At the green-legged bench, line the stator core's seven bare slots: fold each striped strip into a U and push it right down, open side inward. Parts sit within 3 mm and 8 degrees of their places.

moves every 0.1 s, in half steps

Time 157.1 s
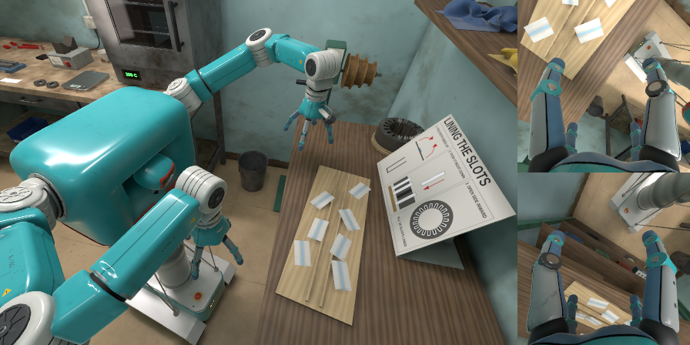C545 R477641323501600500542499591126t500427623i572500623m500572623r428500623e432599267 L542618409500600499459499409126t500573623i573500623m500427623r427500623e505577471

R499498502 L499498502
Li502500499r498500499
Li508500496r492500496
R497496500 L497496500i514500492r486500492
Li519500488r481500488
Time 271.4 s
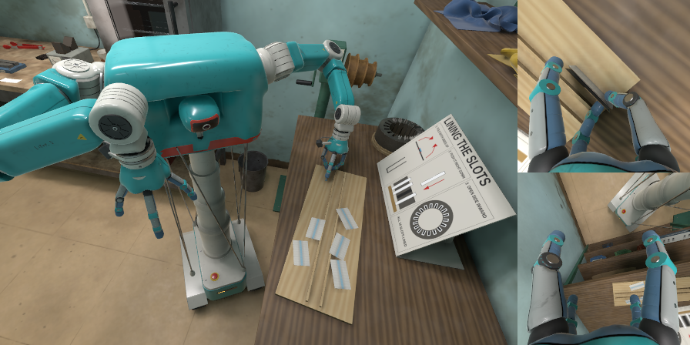C545 R451606329500600500595500531126t500427623i572500623m500572623r428500623e382575324 L577672428490596475408500538006t500511624i575500622m500492621r402500606e570596509

L493482502t500498500e495500503
L495472503504500498500t500497499e496502502
L505458507512500495500t500496498e503500497
L512452510518500491500t500497497e509494492
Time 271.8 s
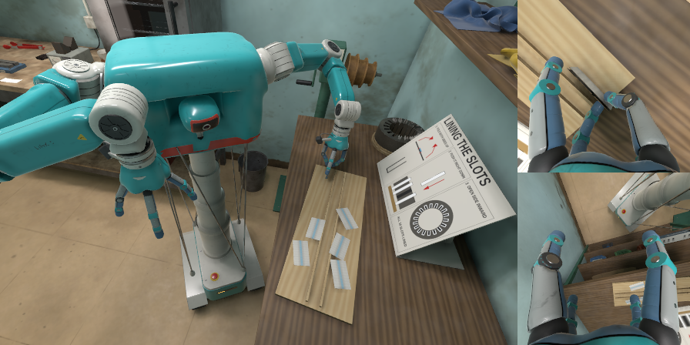C545 R451607329500600500595500531126t500427623i572500623m500572623r428500623e382575324 L576666429491597479408500538004t500509623i575500622m500492621r402500606e570596510

L511468506512500495500e508498494
L503488503t500500498
Lt500502500
Lt500503501
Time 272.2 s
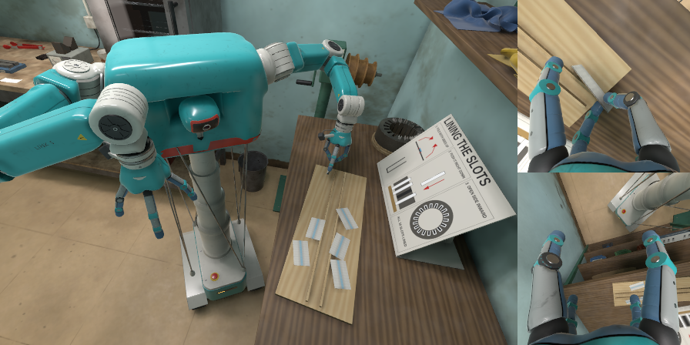C545 R451606329500600500595500531126t500427623i572500623m500572623r428500623e382576324 L578662430494599484408500538004t500509621i575500622m500492621r402500606e571596509

Lt500503503
Lt500502503
Lt500500502
Lt500498500
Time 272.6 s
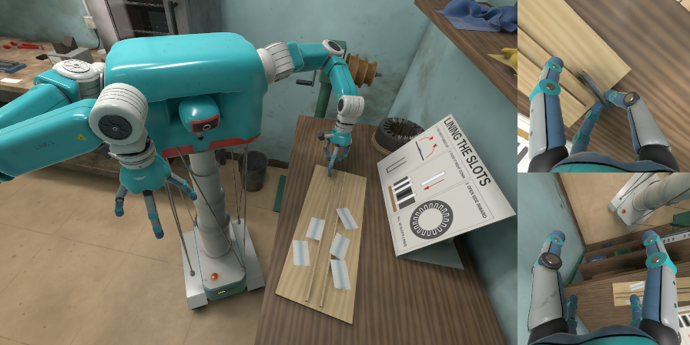C545 R451606329500600500595500531126t500427623i572500623m500572623r428500623e382575324 L578662430494599484408500538007t500513625i575500622m500492621r402500606e571596509

Lt500498499
Lt500496497
Lt500496496
Lt500496496
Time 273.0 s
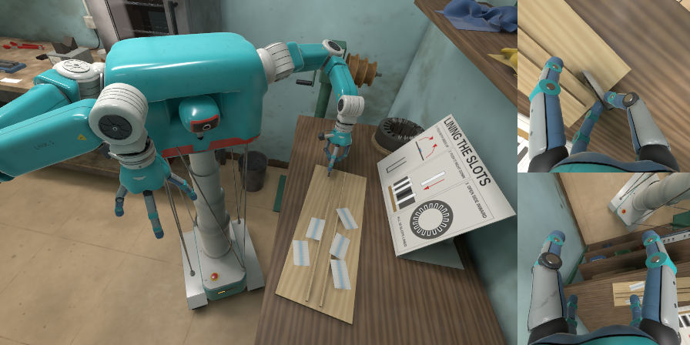C545 R451606329500600500595500531126t500427623i572500623m500572623r428500623e382576324 L578662430494599484408500538005t500510623i575500622m500492621r402500606e571596509

Lt500497497
Lt500499499
L498502499t500502501i521500487m500499500r503500503
L489516494496500502500t500501501i518500489m500502499r505500505
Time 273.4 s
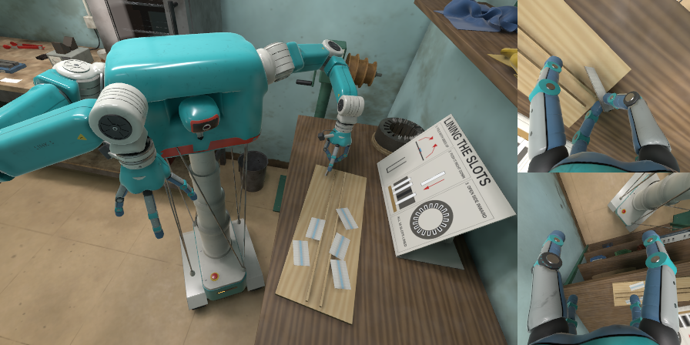C545 R451606329500600500595500531126t500427623i572500623m500572623r428500623e382576324 L577663430493599484408500538004t500508621i579500620m500491621r402500607e571596509

L486528491493500502500i511500493
L491530495493500502500i500500499r505500504
L498526499496500502500i497500502
L499520502i497500502m500501500r502500502
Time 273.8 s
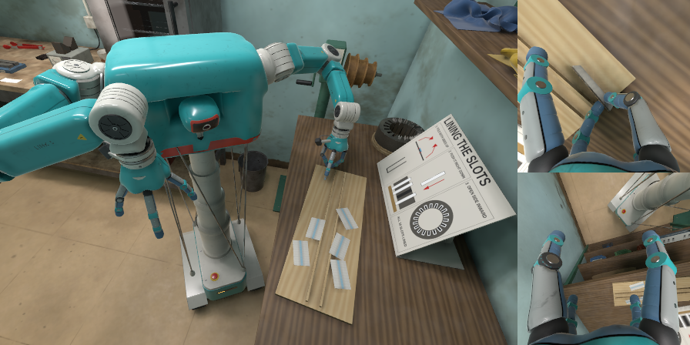C545 R451606329501600500595500531126t500427623i572500623m500572623r428500623e382576324 L576669429492598480408500538004t500509622i589500614m500492621r408500612e570600509

L499514502t500499499r504500503
L500508500
L500504500t500499500i499500501r502500501
Lm500502499r502500501
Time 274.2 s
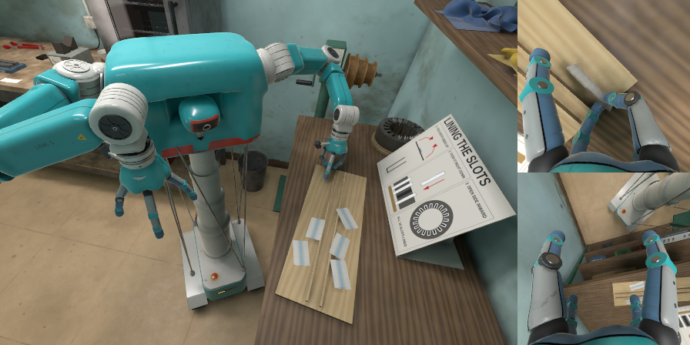C545 R451606329500600500595500531126t500427623i572500623m500572623r428500623e382576324 L576672429492598480408500538003t500509621i587500615m500492621r412500615e569601509

Lm500501499r502500501
hold
Lm500501500
hold
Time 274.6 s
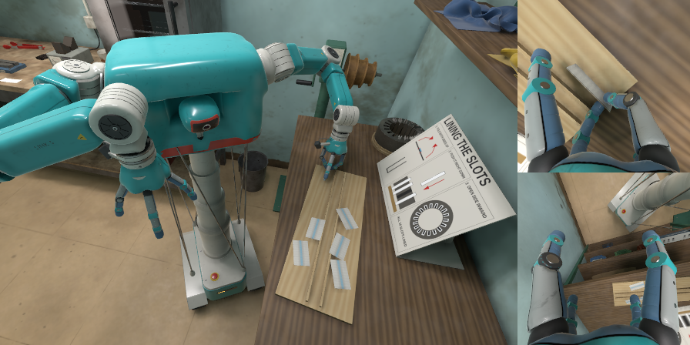C545 R451606329500600500595500531126t500427623i572500623m500572623r428500623e382576324 L576672429492598480408500538003t500509622i587500616m500492621r413500616e569601509

hold
hold
L499486502i501500499m500501500r499500499
L500472503501500498500i502500498m500499500r498500499
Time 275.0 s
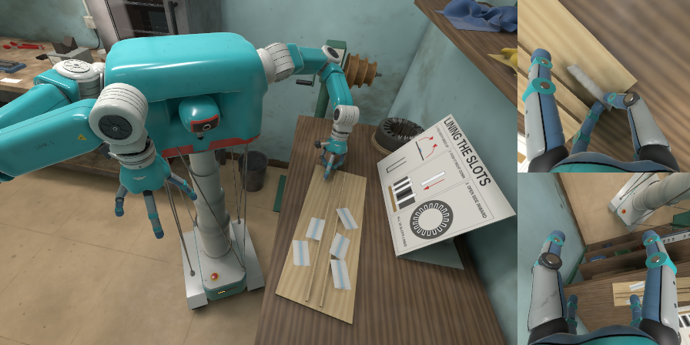C545 R451606329500600500595500531126t500427623i572500623m500572623r428500623e382576324 L576672429492598480408500538003t500509622i587500616m500492622r413500616e569601509

L506456505508500496500i503500497r496500498
L512446507512500495500t500501501i504500497r496500497
L521442512515500494500i504500497m500499501r497500498e509484495
L529444519516500493500r497500497e503500497
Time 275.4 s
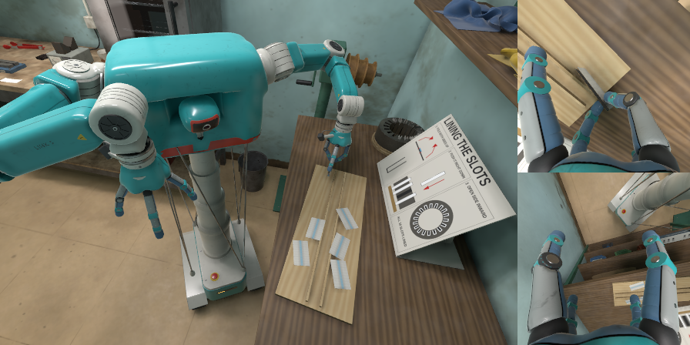C545 R451606329500600500595500531126t500427623i572500623m500572623r428500623e382575324 L578660431495599488408500538006t500510623i591500613m500491622r410500614e572596508

L529454521514500493500i502500499e498508499
L524470518509500495500i502500499e497512500
L514484509e498514496
hold
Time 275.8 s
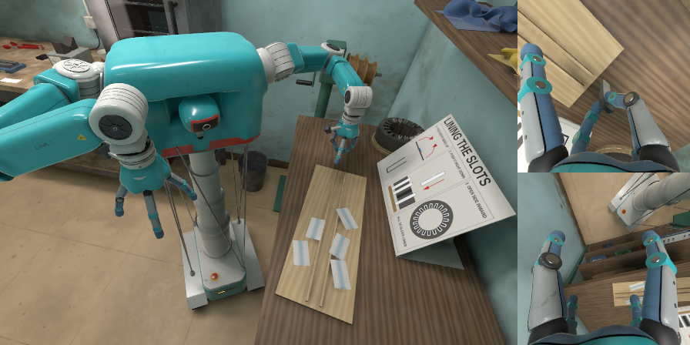C545 R451607329500600500595500531126t500427623i572500623m500572623r428500623e382575324 L583654434499600495408501538007t500510623i593500611m500490623r409500613e571598508

L499498502502500501500i501500499r496500496
hold
hold
hold
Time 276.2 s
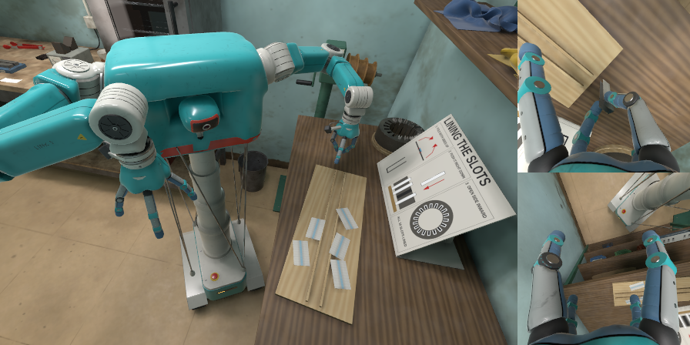C545 R451606329500600500595500531126t500427623i572500623m500572623r428500623e382575324 L583654434498600496408500538007t500510623i594500610m500490623r409500613e571598508

L521488515501492498500m500500499
L544478531505484497500t500501500i501500499m500499500r495500496
L559470544508478496500t500502500i502500499m500498500e484514513
L566468549510476498500t500502500m500498501r495500496e487518510
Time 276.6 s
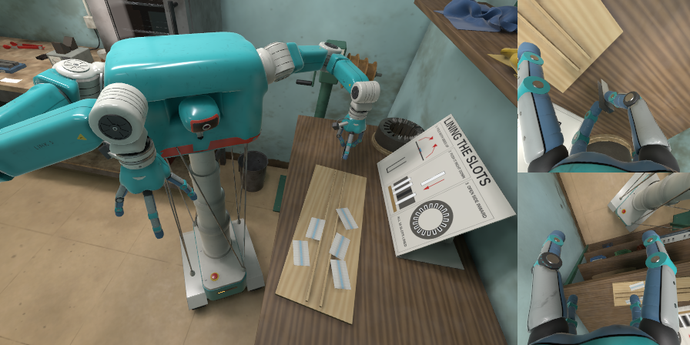C545 R451606329501600500595500531126t500427623i572500623m500572623r428500623e382575324 L591650440500600499404500529009t500511623i595500609m500489623r407500611e569598510

L570468550510474498500m500498500
L574468551510474498500
L574470551510474498500
L573472553511474499500
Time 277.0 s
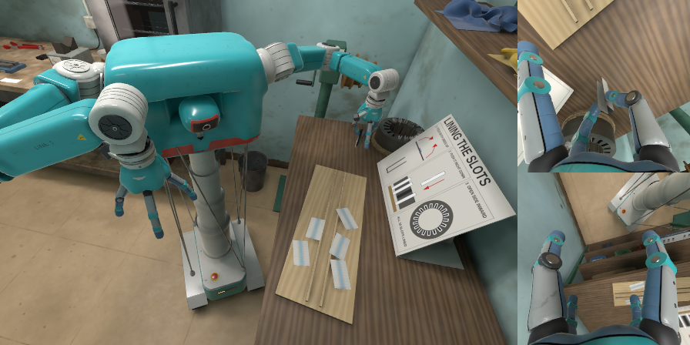C545 R451606329501600500595500531126t500427623i572500623m500572623r428500623e382575324 L607643451500600505400500510012t500513623i596500609m500487623r405500609e569596510

L573472553511474499500
L573472553511474499500
L573472553511472499500
L575472554511472499500
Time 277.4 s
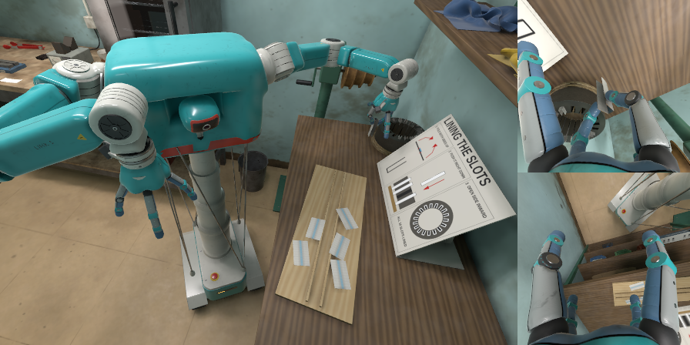C545 R451606329501600500595500531126t500427623i572500623m500572623r428500623e382575324 L622638463498599513401499489012t500513623i596500609m500487623r405500609e573591508

L575472554511474499500
L575474554510474500500
L575480554510474500500
L575484554509474502500
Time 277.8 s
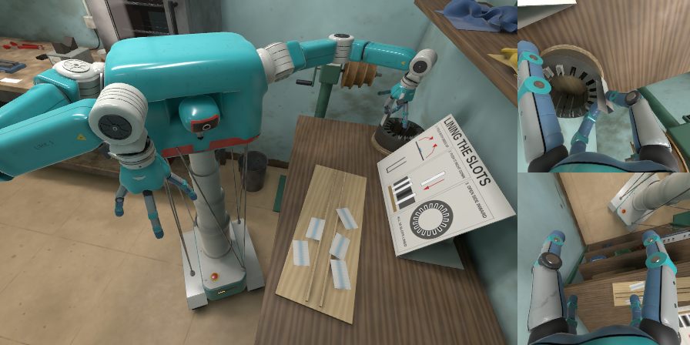C545 R451606329501600500595500531126t500427623i572500623m500572623r428500623e382575324 L638633474494598519405500470012t500513623i596500609m500487623r405500609e579585501

L570492550509476502500
L564502545509478502500
L553508539509482502500
L543508530506486499500
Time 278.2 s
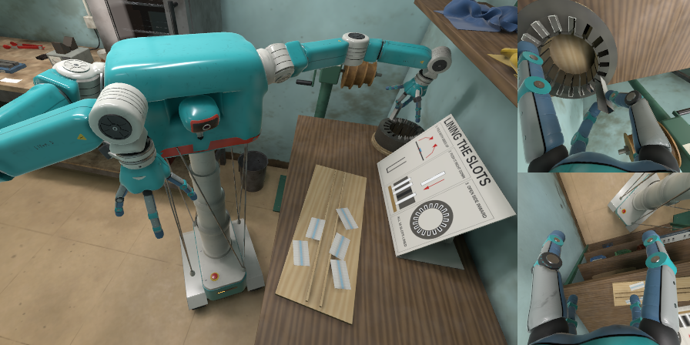C545 R451606329501600500595500531126t500427623i572500623m500572623r428500623e382575324 L652633484487596523411499455012t500513623i596500609m500487623r405500609e587581487

L522502518503492500500
L506498508
L500498503
hold
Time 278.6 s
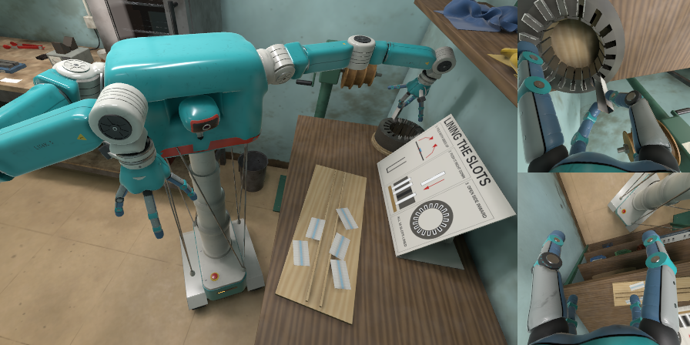C545 R451606329501600500595500531126t500427623i572500623m500572623r428500623e382575324 L654634486486596524413499451012t500513623i596500609m500487623r405500609e590582482

hold
hold
hold
Lt500498499m500503499
Lt500493497i498500502m500509496r501500500
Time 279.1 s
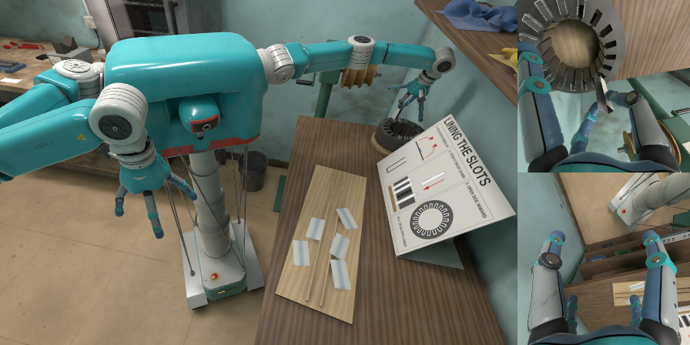C545 R451606329500600500595500531126t500427623i572500623m500572623r428500623e382575324 L654634486486596524413500451012t500512623i596500609m500487623r405500609e590582482

Lt500498499i500500499m500502499r499500499
Lt500496498i499500501m500506497r500500499
Lt500493496i496500503m500510494r502500501
Lt500491495i495500504m500513493r504500503
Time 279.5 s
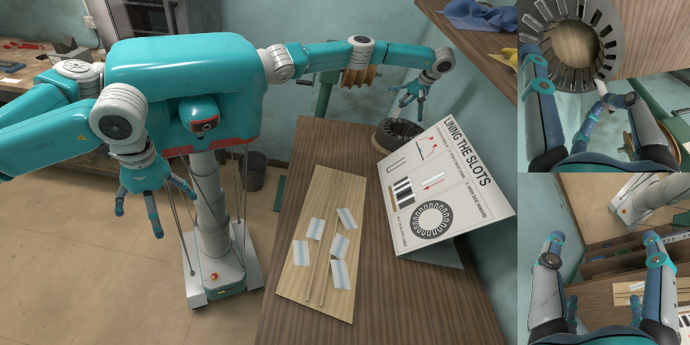C545 R451606329500600500595500531126t500427623i572500623m500572623r428500623e382575324 L654634486486596524413500451002t500508621i594500611m500492621r407500611e590582482

Lt500497498i494500504m500505497r505500504
Lt500497499i495500504m500504498r503500502
Li494500504m500505498r502500501
Lt500496498i494500504
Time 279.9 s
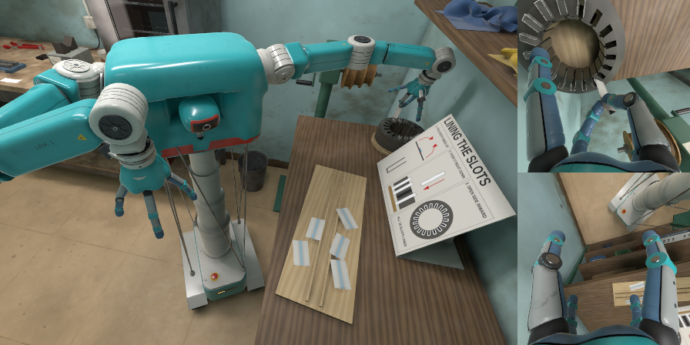C545 R451606329500600500595500531126t500427623i572500623m500572623r428500623e382575324 L654634486486596524413500451000t500507621i587500616m500494620r414500617e590582482

Lt500495498m500506497r503500502
Li495500503r505500503
Lt500496498i496500502m500505497
Lt500497498m500504498
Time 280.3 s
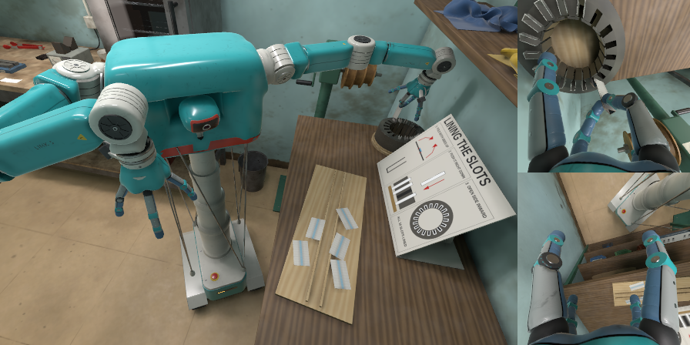C545 R451606329500600500595500531126t500427623i572500623m500572623r428500623e382575324 L654634486486596524413500451000t500506621i581500619m500494620r418500619e590582482

Lt500498499i498500501m500502499
L499502502503500503500t500499500m500501500r499500499
L500510503508500509500i502500499m500501500
L502516504510500513500i504500498m500501500r497500498
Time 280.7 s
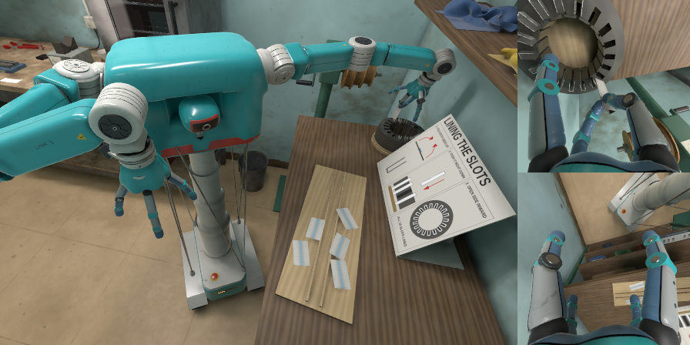C545 R451606329501600500595500531126t500427623i572500623m500572623r428500623e382575324 L654635486484595526413498451001t500507622i580500620m500493621r419500619e591583479

L500516503511502515500i505500497m500501500r496500498
L499512502509502510500t500499500i505500496m500501500r495500497
L497510500t500501500i506500496m500500501r495500497
L499510502502500501500i506500496r495500496
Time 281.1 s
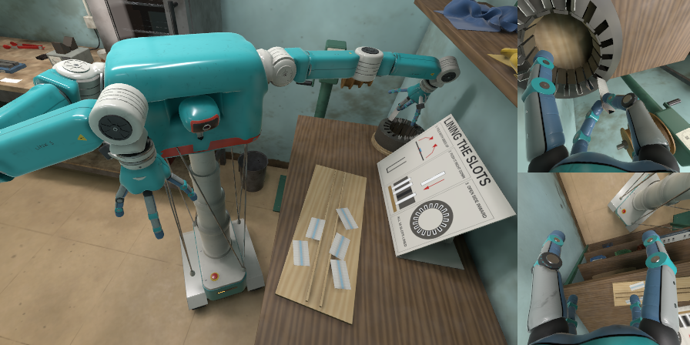C545 R451607329500600500595500531126t500427623i572500623m500572623r428500623e382575324 L654638486477592532413495452002t500507622i586500616m500492622r414500616e594587470

L500508503i505500496r495500496
L501504498t500501501i504500497m500499500r496500497
L501502496i504500497r496500497
hold
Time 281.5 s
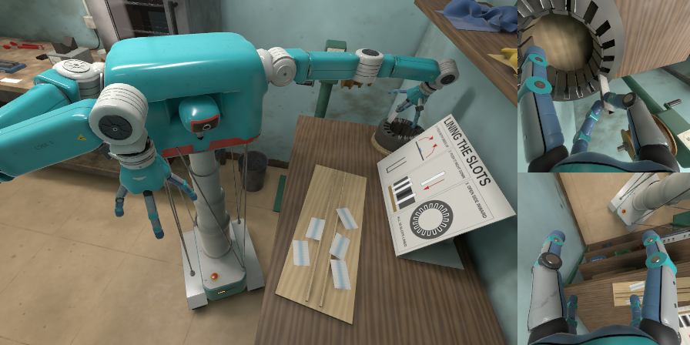C545 R451606329500600500595500531126t500427623i572500623m500572623r428500623e382575324 L654640486476592532413494452004t500509623i591500613m500492623r409500613e594588468

L501500498r498500498
L501500498i502500499
L501502498r498500499
L500506500
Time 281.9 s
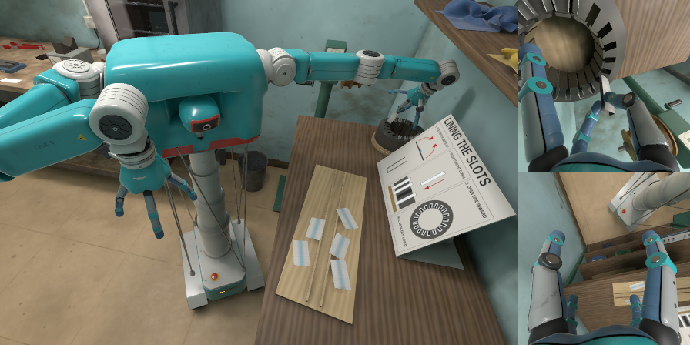C545 R451606329500600500595500531126t500427623i572500623m500572623r428500623e382575324 L654640486476592532413494452005t500509623i594500611m500491623r407500611e595588466

L500512500i500500499
L498512506497500497500i501500499
L497508510493500496500t500501500i501500499r499500499
L493504515487500494500i502500498m500499500r498500498
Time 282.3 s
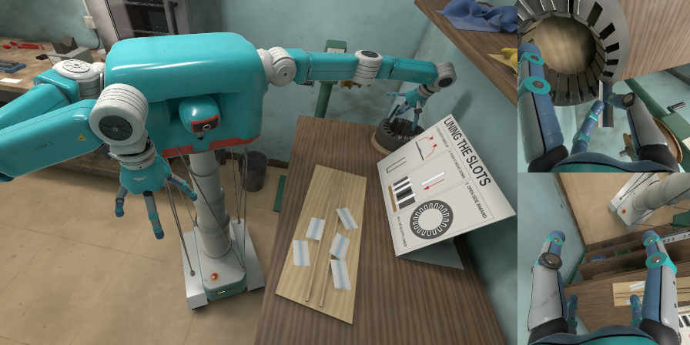C545 R451606329500600500595500531126t500427623i572500623m500572623r428500623e382575324 L654643486478593530412494452005t500509623i595500610m500491623r405500610e594589470

L491506514484500492500
L491506511484500492500
L494510508485500493500
L496512505491500495500
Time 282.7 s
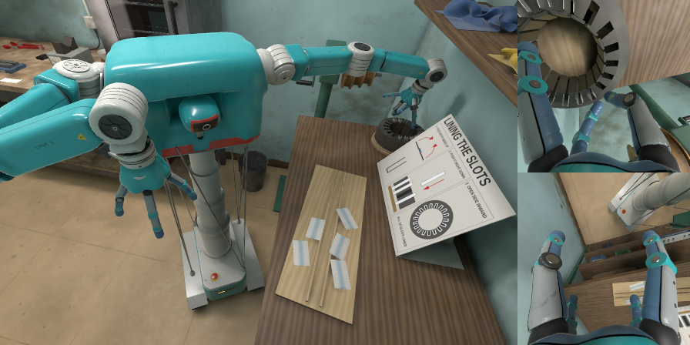C545 R451606329500600500595500531126t500427623i572500623m500572623r428500623e382575324 L653645488483596521412494453006t500510623i596500609m500490623r404500608e590587482

L497514503
L499510502
hold
hold
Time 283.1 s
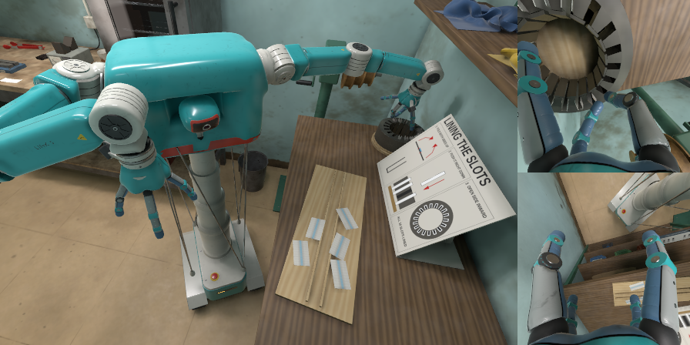C545 R451606329500600500595500531126t500427623i572500623m500572623r428500623e382575324 L653648488484597518412495453007t500510623i596500608m500490623r404500608e589588483

L500498503
hold
hold
hold
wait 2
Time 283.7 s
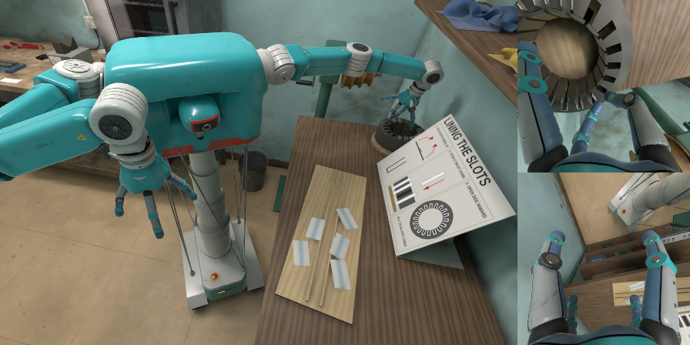C545 R451606329500600500595500531126t500427623i572500623m500572623r428500623e382575324 L653648489484597518412495453007t500510623i596500608m500490623r404500608e589588483

L499498502e500486500
Le505480497
Le504478495
L499498502e503478490
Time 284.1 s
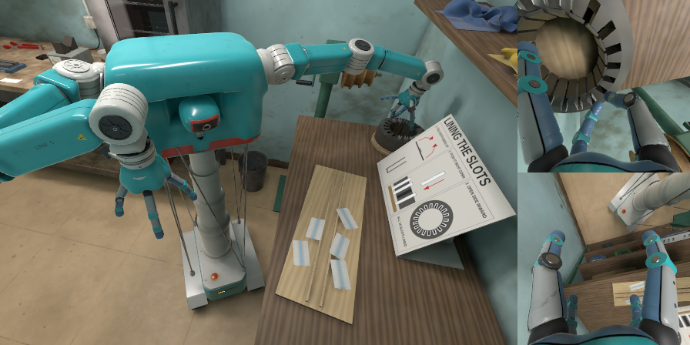C545 R451607329500600500595500531126t500427623i572500623m500572623r428500623e382575324 L653648489484597518412495453007t500510623i596500608m500490623r404500608e590585482

Re499500502 L499498502499500502500e503480490
Le506476484
L499496502
Le505484491
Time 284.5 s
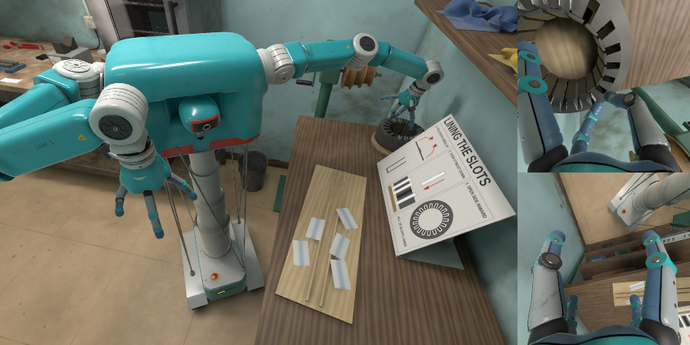C545 R451607329500600500595500531126t500427623i572500623m500572623r428500623e382575324 L653648489484597518412494453007t500510623i596500608m500490623r404500608e590581480

Le502480488
L500498503e503484487
Le503488487
L499498502500498500500
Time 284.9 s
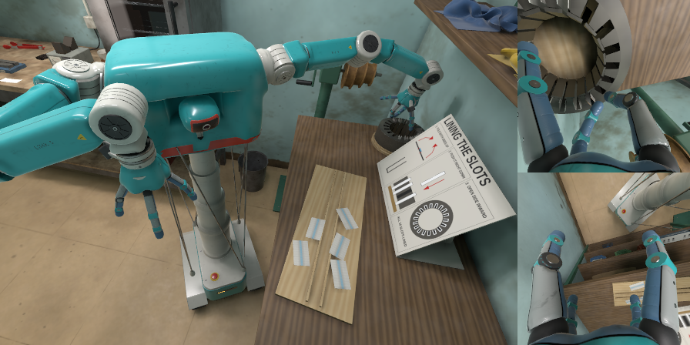C545 R451606329500600500595500531126t500427623i572500623m500572623r428500623e382575324 L653648489484597518412494453007t500510623i596500608m500490623r404500608e591578478

Le502488488
hold
Le504490485
hold
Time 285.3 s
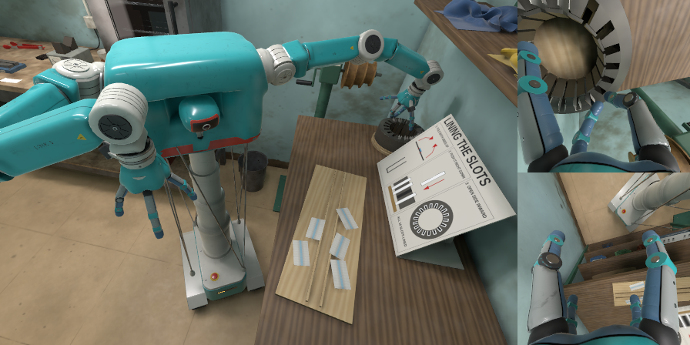C545 R451606329501600500595500531126t500427623i572500623m500572623r428500623e382575324 L653648489484597518412494452007t500510623i596500608m500490623r404500608e592576475

L500496503
Le503494490
hold
Le502494488
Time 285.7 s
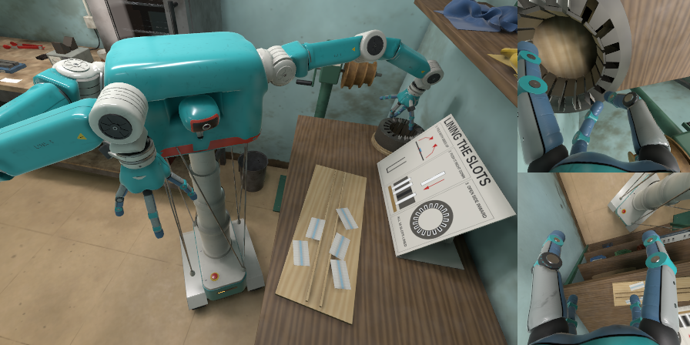C545 R451606329501600500595500531126t500427623i572500623m500572623r428500623e382575324 L653648488484597518412494453007t500510623i596500608m500490623r404500608e592574473

hold
Le503496490
hold
Le503496487
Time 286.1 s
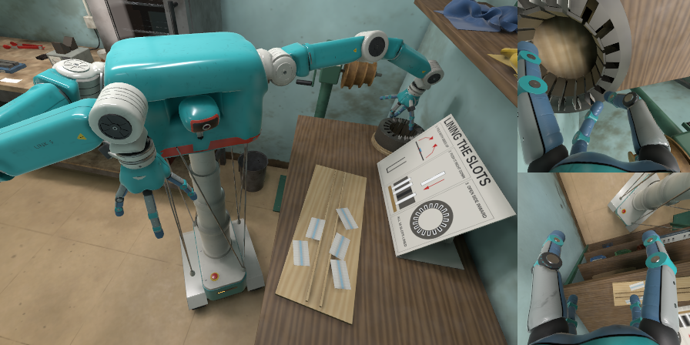C545 R451606329501600500595500531126t500427623i572500623m500572623r428500623e382575324 L653648489484597518412494453007t500510623i596500608m500490623r404500608e593573472

L499496507500494500500
L500488518491476498500
L499484533486460498500
L502482533483456496500
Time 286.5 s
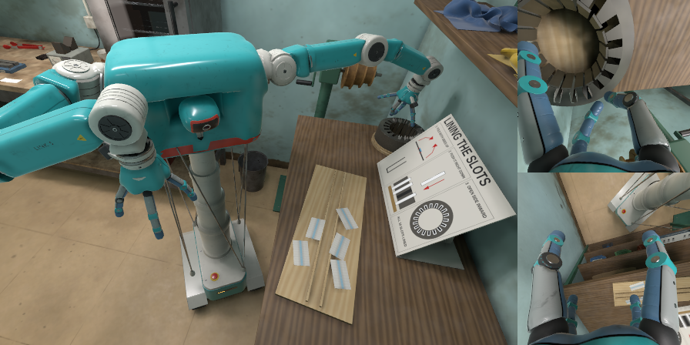C545 R451606329500600500595500531126t500427623i572500623m500572623r428500623e382575324 L653646492483598510421492440007t500510623i596500608m500490623r404500608e593577472

L501482527484458494500
L498480524484460494500
L497478529484454492500e486538535
L499474536482446490500e485504543
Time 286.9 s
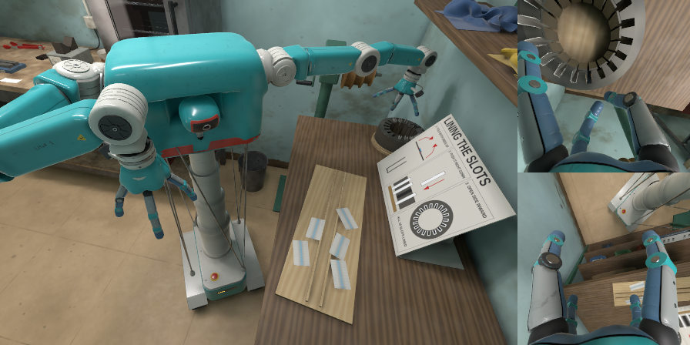C545 R451607329500600500595500531126t500427623i572500623m500572623r428500623e382575324 L653642497487599492443486419007t500510623i596500608m500490623r404500608e592586477

Re501496498 L499470538482442487500e484444538
L499468536484444484500
L497470532486444483500
L499468533485442480500
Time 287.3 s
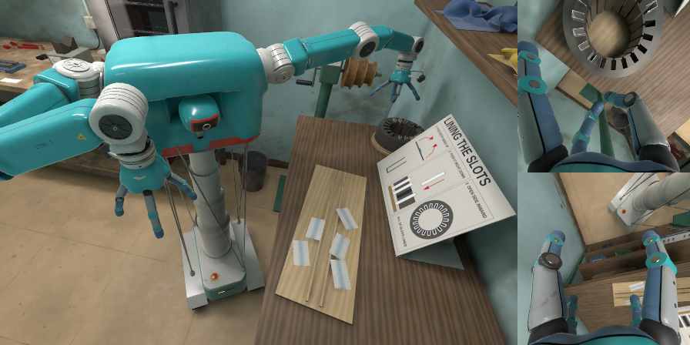C545 R451606329500600500595500531126t500427623i572500623m500572623r428500623e382575324 L653636504504597477479479405007t500510623i596500608m500490623r404500608e589571482

L498468537488436477500
L498468543490432474500
L498470543492432472500
L498484540495438475500
